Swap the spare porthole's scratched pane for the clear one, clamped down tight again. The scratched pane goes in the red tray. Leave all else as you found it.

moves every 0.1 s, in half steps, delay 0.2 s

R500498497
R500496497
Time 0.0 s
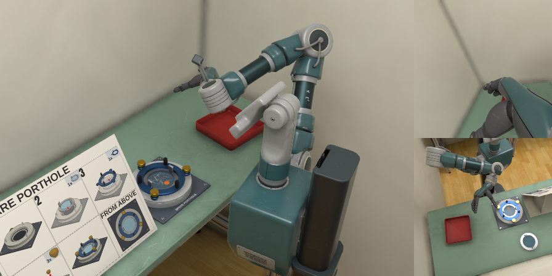C537 R492705597435549558562490578096t515488623i521606624m504606625r487607622l472604602e576666587

R500490497e502494503
R502480496e502482503
R502470496e501470502
R502462496e501464502
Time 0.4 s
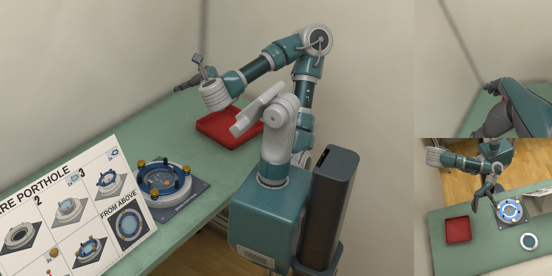C537 R492703597435549558562491578096t515488623i521606624m504606625r487607622l472604602e576664587

R500454497e503460500
R500444497e506458501
R500444497e507456500
R502450496e504458502
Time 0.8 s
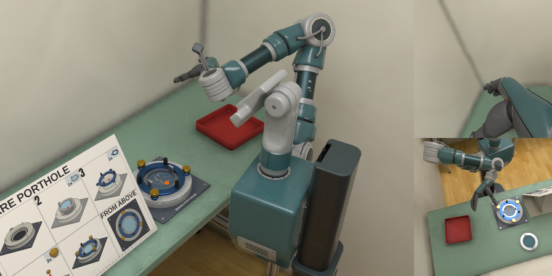C537 R492696597435549558562491578096t515488623i521606624m504606625r487607622l472604602e576658587

R500456497e501458502
R500456497e501458502
R499454496e501458502
R501456494e502460503
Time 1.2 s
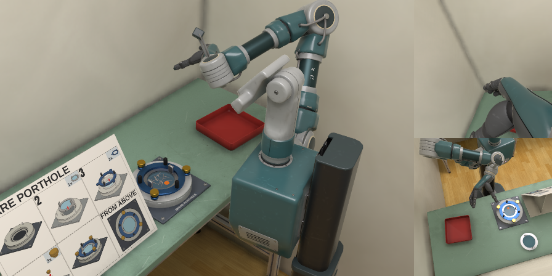C537 R492684597435549558562491578096t515488623i521606624m504606625r487607622l472604602e576647586

R502456496e502460503
R500458497e502458503
R500454497e502458503
R500456497e502458503
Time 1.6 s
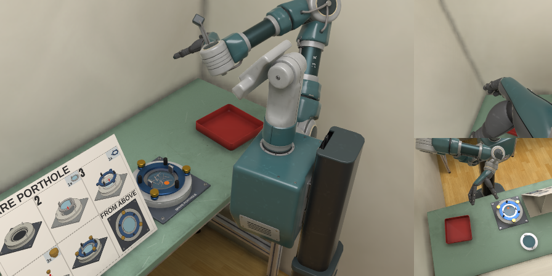C537 R492675597435549558562491578096t515488623i521606624m504606625r487607622l472604602e576638586

R502454496e504458502
R502454496e504458502
R502456496e502458503
R500454497e502458503
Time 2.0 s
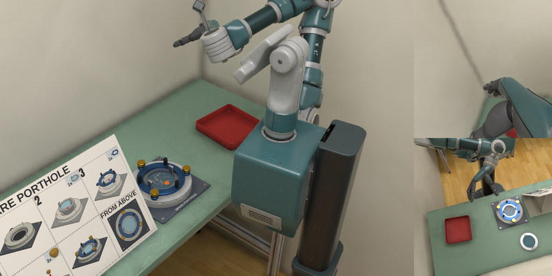C537 R492667597435549558562491578096t515488623i521606624m504606625r487607622l472604602e576631586

R500454497e502458503
R499454496e501458502
R501454494e501458502
R501456494e502458503
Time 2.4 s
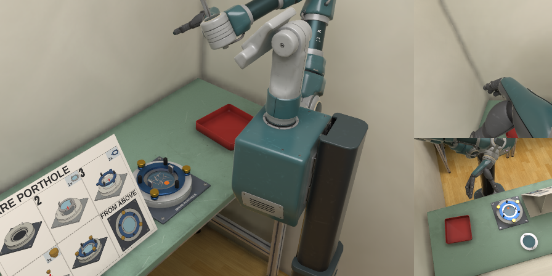C537 R492658597435549558562491578096t515488623i521606624m504606625r487607622l472604602e576622586

R502454496e504458502
R500456497e504458502
R500456497e502460503
R500460497e501460504
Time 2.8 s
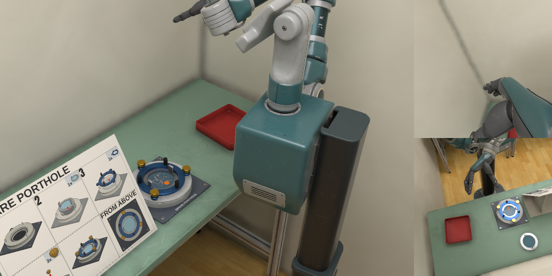C537 R492648597435549558562491578096t515488623i521606624m504606625r487607622l472604602e576610586

R502468496e498462507
R502480496e499474506
hold
hold
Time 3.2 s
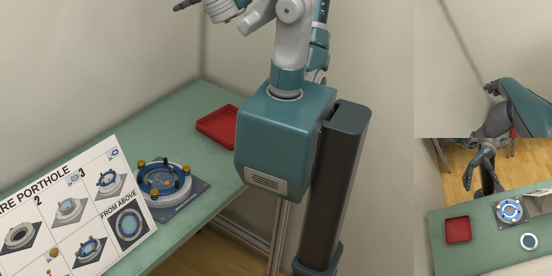C537 R492641597435549558562491578096t515488623i521606624m504606625r487607622l472604602e576602587

hold
hold
R501496494
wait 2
Ri501500500m501500500r500484501l500495502
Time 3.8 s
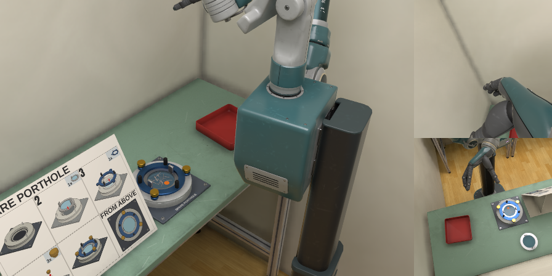C537 R492641597435549558562491578096t515488623i521606624m504606625r487607622l472604602e576602587

Ri502500500r500456492l502471507
Ri502500500m502500500r502439465l506443491
Rr503455448l507443463
Rl504470455
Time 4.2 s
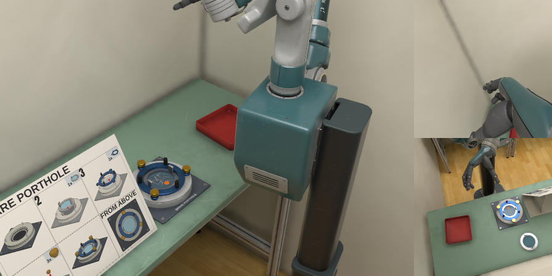C537 R492641597435549558562491578096t515488623i523605624m505606625r487572618l473583609e576602587

Rl500494469
Rl500500491
Rr500500496l501500496
B496503492
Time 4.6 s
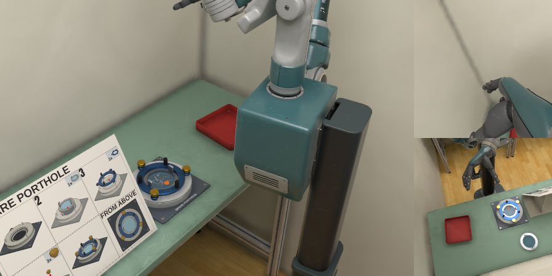C537 R492641597435549558562491578096t515488623i523606624m506606625r490540570l478539562e576602587

B489509475
B481516457
B476520446
B476520448
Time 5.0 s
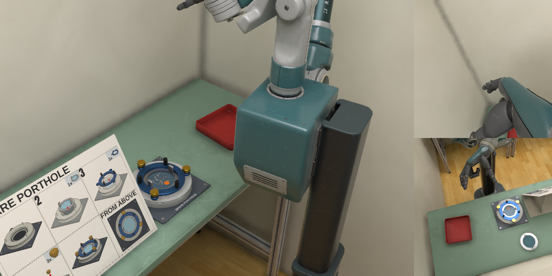C537 R500642597438549562567491574096t515488623i523606624m506606625r490540567l479539560e583602580

B481516459
B490508479
hold
hold
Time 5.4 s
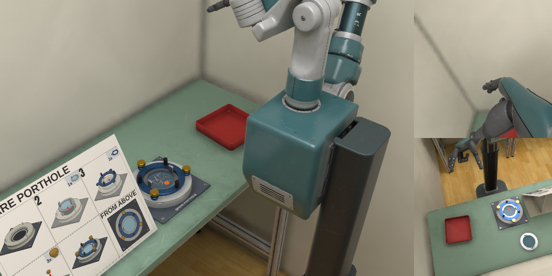C537 R518641591446548569575490566096t515488623i523606624m506606625r490540567l479539560e598602567

hold
hold
hold
hold
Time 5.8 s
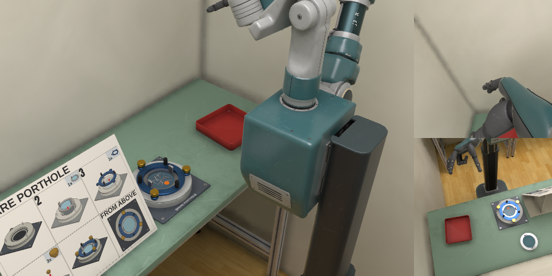C537 R516642594446549568575491566096t515488623i523606624m506606625r490540567l479539560e597602568

hold
hold
hold
hold
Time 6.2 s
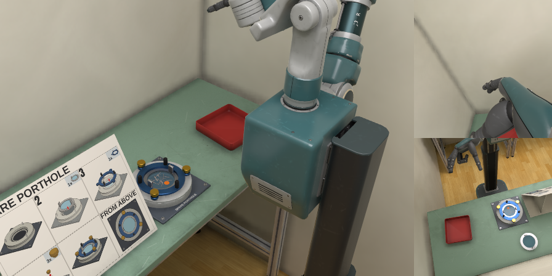C537 R517641593446549568575491566096t515488623i523606624m506606625r490540567l479539560e597602568

hold
R501502496499500501500
R503512497492500503500
R504522501485500505500e516512507
R506532503479500508500e521514507
R506542500472500512500e527518509
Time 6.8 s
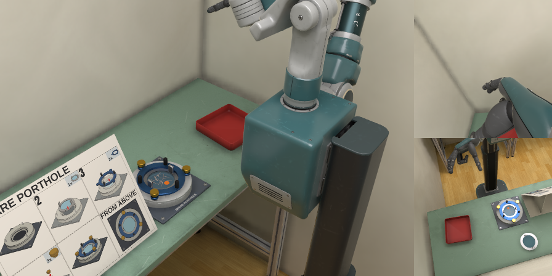C537 R517642593445550567575493566096t515488623i523606624m506606625r490540567l479539560e598603568

R507554496464500515500e529526514
R505562491457502519500e536530518
R503568486450502524500e537538519
R498570476443504528500e541542520
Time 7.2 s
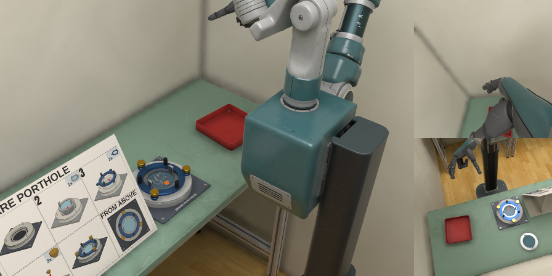C537 R518653593441559555575515565096t515488623i523606624m506606625r490540567l479539560e604607571

R494572466434506531500e544550523
R488568455429508537500e547556523
R480560442423510543500e549564524
R472546431416514547500e547570526
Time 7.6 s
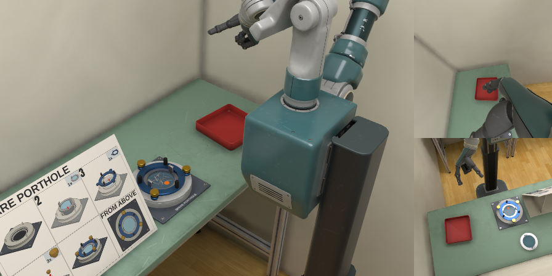C537 R517668587429564530570555546096t515488623i523606624m506606625r490540567l479539560e612616575

R463530426409518551500e546580527
R455510426404522554500e542588529
R450486430398526554500e539596529
R448464442392530555500e532602528
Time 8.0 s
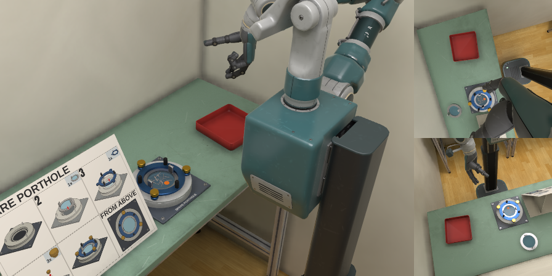C537 R510676573412547506546588494096t515488623i523606624m506606625r490540567l479539560e620629580

R448446459385534553500e525610526
R450436480381538549500e519616526
R453432505375540544500e508624527
R457440531372542538500e496624524
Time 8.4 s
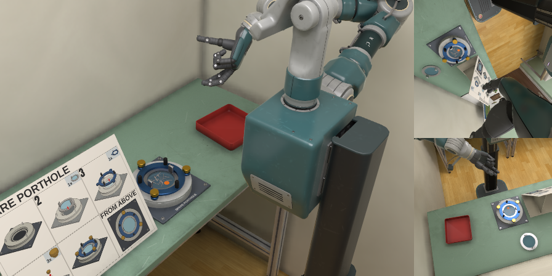C537 R499667563401514505505564423096t515488623i523606624m506606625r490540567l479539560e625648585

R459456552369542530500e483620520
R458482565367540520500e474620519
R455514570366536510500e464614518
R452548562367534500500e454612514
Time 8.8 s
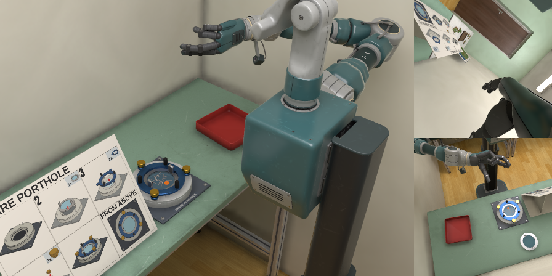C537 R491656571404507528471477407096t515488623i523606624m506606625r490540567l479539560e623671589

R449582542368528487500e446608510
R447612515372522474500
R450630488386520466500
R460634478410522461500
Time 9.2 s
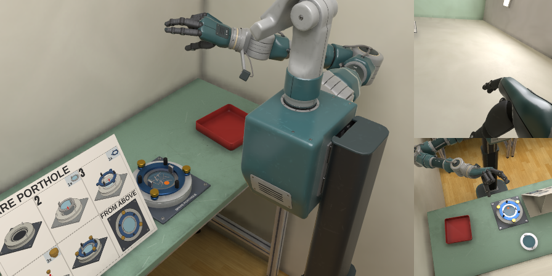C537 R482670583413541527452417471096t515488623i523606624m506606625r490540567l479539560e612692592

R474626484437526459500
R489616495458530460500
R498608496471532461500e460542492
R504600493475532462500e460538492
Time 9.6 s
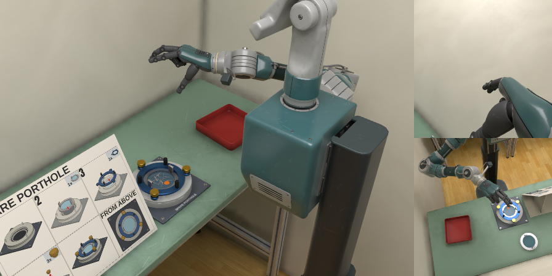C537 R475695579429570507433430523096t515488623i523606624m506606625r490540567l479539560e602704591

R510592487479530464500e459534491
R514584483481528465500e460534490
R518576478485526466500e460530490
R521566476487526468500
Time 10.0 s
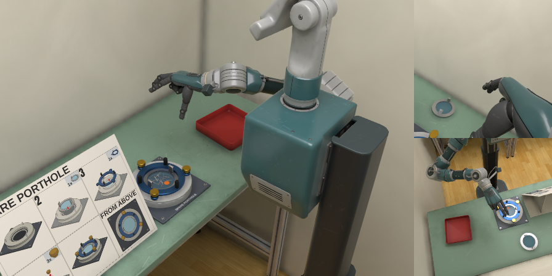C537 R477717578452587504425456550096t515488623i523606624m506606625r490540567l479539560e593712589

R523556473488524469500
R525548474491520472500
R524542475494518475500
R524536475497516477500
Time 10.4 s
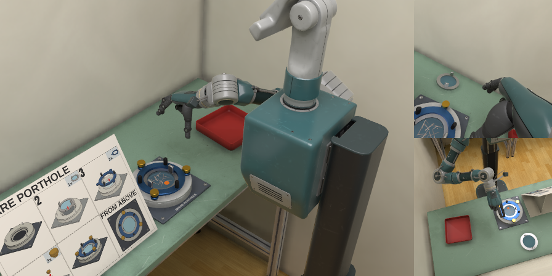C537 R483733573476597501429481568096t515488623i523606624m506606625r490540567l479539560e583720585

R521528476497516480500
R519522477497514483500e477508495
R518516481498512484500
R517514486500508486500
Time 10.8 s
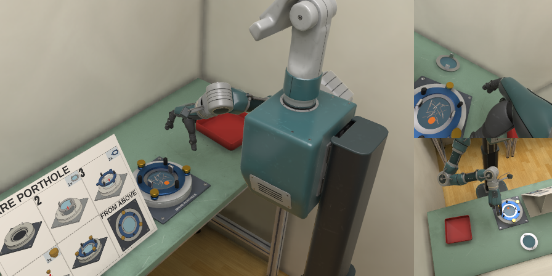C537 R488740569490600500436494577096t515488623i523606624m506606625r490540567l479539560e578723583

R511510488498506490500
R507506490498504493500
R504502493
hold
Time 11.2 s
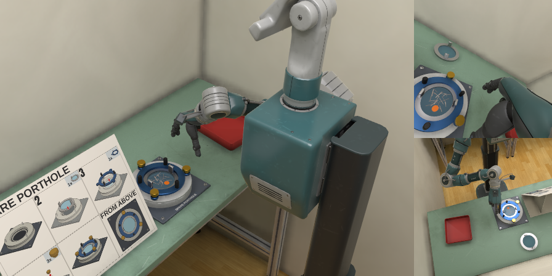C537 R491742566499600500440500580096t515488623i523606624m506606625r490540567l479539560e575725582

hold
hold
hold
R500498494
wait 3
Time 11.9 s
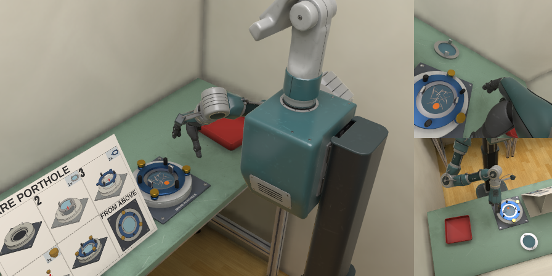C537 R491743566500600500441500581096t515488623i523606624m506606625r490540567l479539560e575725582

R501512496t500505501i500491501m500494500
R500528494t500511501i500486501m500489500
R498536493501502499500t500511501i500487500m500488500
R497536492t500512500i501489500m500488500
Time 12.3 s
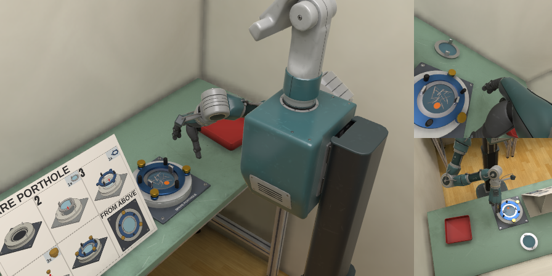C537 R492744566500600499441500580095t515491624i523599625m506603625r490540567l479539560e575725582

R497532492t500512500i501488500m500488500
R498526493t500512500i500487500m500488500
R501514496t500512500i500489500m500488500
R500504497t500510500i500495500m500493500
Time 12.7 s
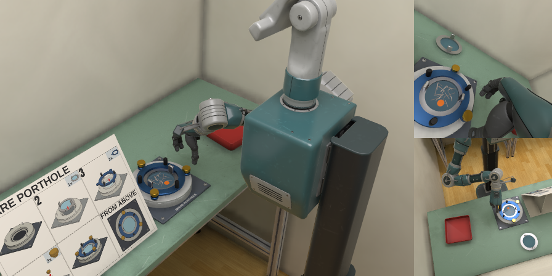C537 R491752565501600500441500581059t515509624i524580625m506584625r490540567l479539560e577728579

Rt500503500i500498500m500495500
Rt500503500m500497500
Rt500502500i500497500r500500499l500500499
R501502496501498501500t500501500i500499500
R500514492501496501500t500506499i500497499m500497499
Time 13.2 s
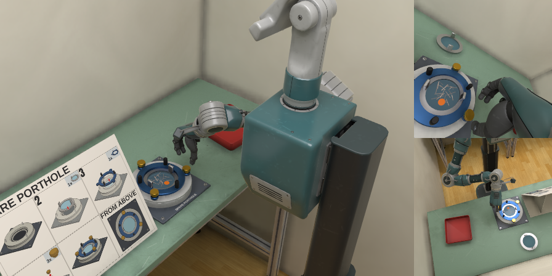C537 R491753565500600500441500581044t515517624i524575625m506576625r490540567l479539560e577728579

R501528487500494500500t500501500i500501500m500499500
R501538487500496500500
R503540491500496500500
R503532494501498501500e514500500
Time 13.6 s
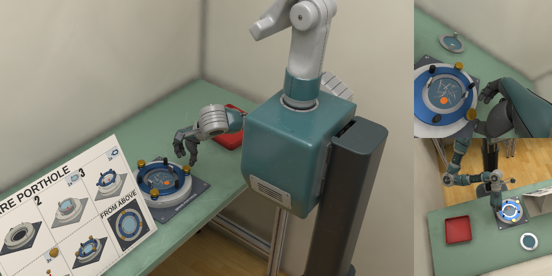C537 R491756563500600500439500579038t515521624i524573625m506574625r490540566l479539559e580729578

R501522496e510498501
R500512497
hold
hold
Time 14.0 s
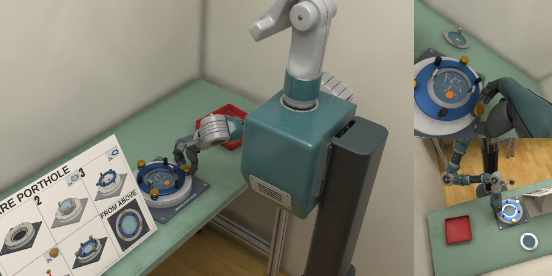C537 R491763563500600501438499579040t515520624i524574625m506574625r490540566l479539559e582729577

hold
R508498489
R514500480499500499500
R507500473
R491500472
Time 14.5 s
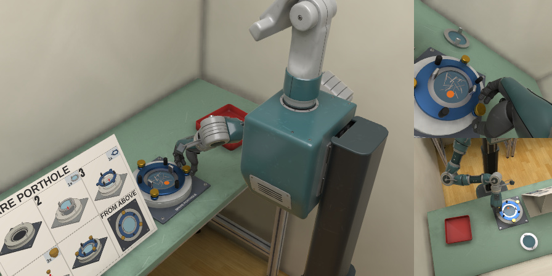C537 R492763561499600500438499579040t515520624i524574625m506574625r490540566l479539559e582729577

R485500469500500500500
R488500466
R499500469m501493498
R511500474m501490498
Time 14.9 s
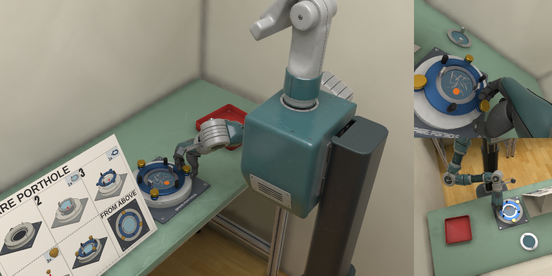C537 R491763557500600500439500579043t515520624i524574625m506581626r490540566l479539559e578732574

R521500484m500488498
R528500491m499487497
R537502502m497485497
R540502513m496485496
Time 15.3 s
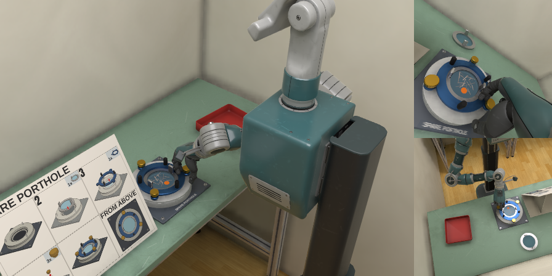C537 R492762553499600500438500578044t515519624i524574625m510582627r490540566l479539559e580733574

R539502526m496490497
R527504529m498500501
R516504532m499505502e523478519
R509504531i499508501m500508502e517478517
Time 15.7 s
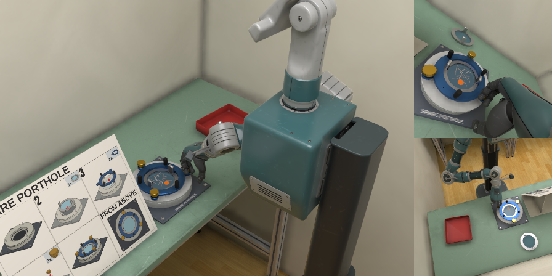C537 R499762555499600500437500578033t515519624i525570625m507565622r490540566l479539559e587730576

R498502526i500511502m500507502
R486502520i500513502
R476502510i501513502m500502501
R472500501i502511501
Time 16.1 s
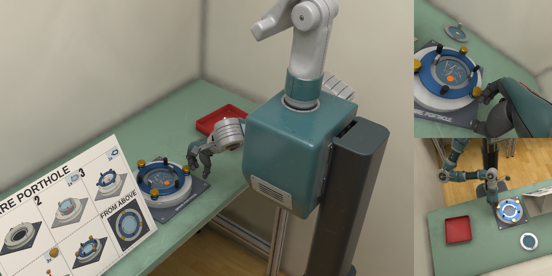C537 R501762561500600500438500579036t515519624i522568624m506573625r490540566l479539559e589727578

R470498491i502506500
R471498484i502501500
R474498478i500497500
R480500475i500494500
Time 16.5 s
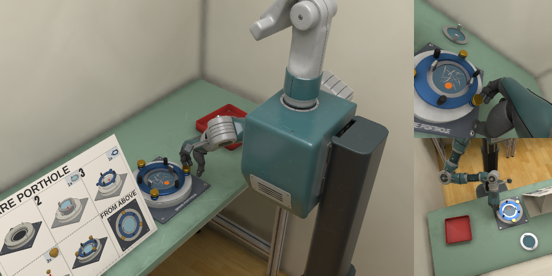C537 R495763561500600500438500579044t515519624i524581626m506574626r490540566l479539559e583729577

R484500471i499494499m501498499
R489500468m501495499
R501500470
R512500476m500491498
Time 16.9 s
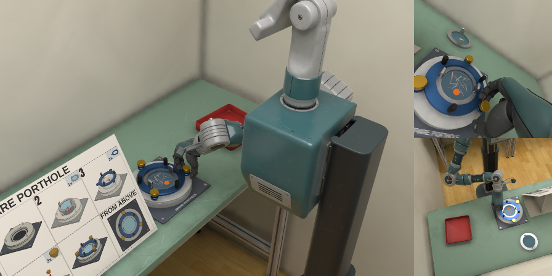C537 R491762557500600500439500579044t515519624i524575625m506580626r490540566l479539559e578732574

R522500485m500489498
R530502492m499488497
R537502502m498487497
R540500513m496488497e533482515
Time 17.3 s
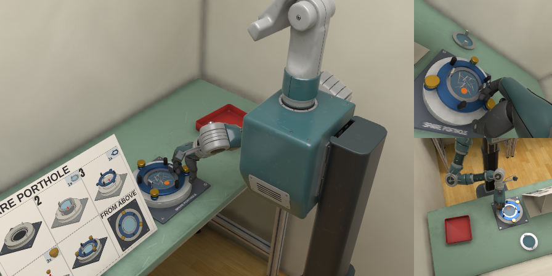C537 R491762553499600500438500578044t515519624i523574625m509581626r490540566l479539559e579733573

R540502528m495491498
R530504529m497501501
R518504531m499504501
R506504531i500508502m500507502
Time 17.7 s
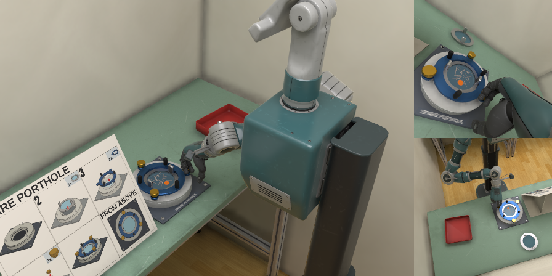C537 R498762554499600500437500578035t515519624i524571625m506566623r490540566l479539559e585730576

R496504527i500511502m501506502
R488502521i501513502m501504501
R479502510i502515502
R472500501i502513502
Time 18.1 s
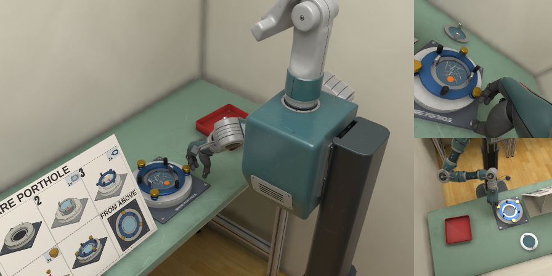C537 R501762561500600500438500579036t515519624i522567624m506573625r490540566l479539559e589727578

R469500489i502507501
R471500484i502501500
R476498479i500495499
R480498475i499493499
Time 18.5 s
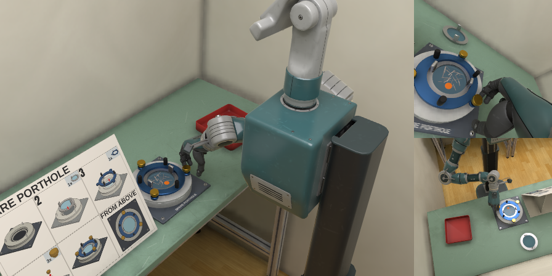C537 R495763561500600500438500579044t515519624i524582626m506574625r490540566l479539559e583729577

R484498471
R489500468
R501500470i500499500m501493499
R512500476i500499500m500491499e503500500
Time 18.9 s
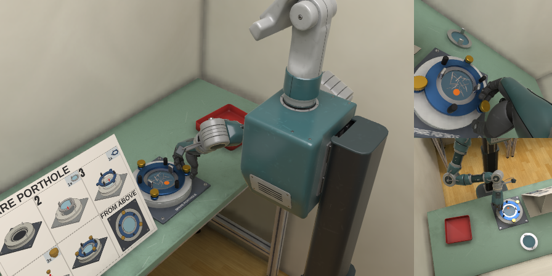C537 R491762557500600500439500579044t515519624i524575625m506580626r490540566l479539559e578732574

R524500484m500490498
R531502494m499488498
R535502504m498487497
R538502515m497488497
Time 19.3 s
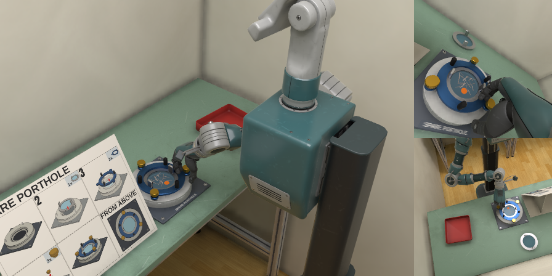C537 R491762553499600500438499578044t515519624i524574625m509581626r490540566l479539559e578732574

R540502528m496491498
R530504529m498501501
R518504531m498503502
R509504531i499508501m499506502
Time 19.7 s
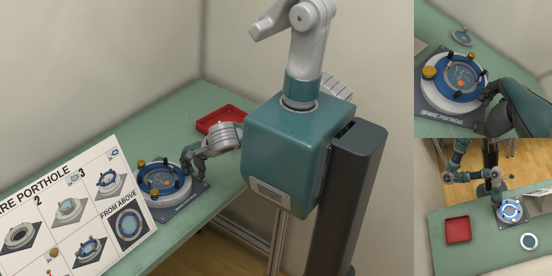C537 R499762555499600500437500578034t515519624i524569625m507566623r490540566l479539559e587729576

R499504527i500511502m500507502
R488502521i500513502m501505501
R478502512i501514502
R472500501i502513501
